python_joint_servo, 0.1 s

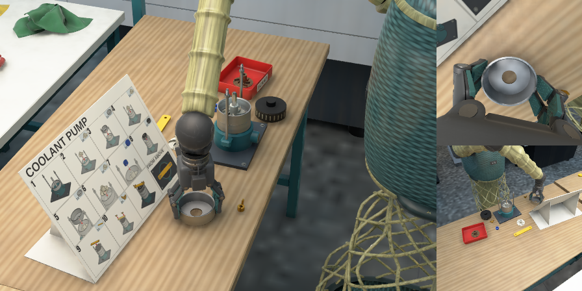R joints 113 -9 51 103 -72 -46 -24, 544 239 25, 1 -1 -100, -86 -51 0, 89. Torso joints 658. Camera 122 1357 1131, 25 -75 -61, -95 -31 0
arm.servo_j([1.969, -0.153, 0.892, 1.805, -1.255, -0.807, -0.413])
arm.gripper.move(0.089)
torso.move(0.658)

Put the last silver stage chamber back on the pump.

arm.servo_j([1.977, -0.151, 0.898, 1.808, -1.247, -0.812, -0.416])
arm.gripper.move(0.080)
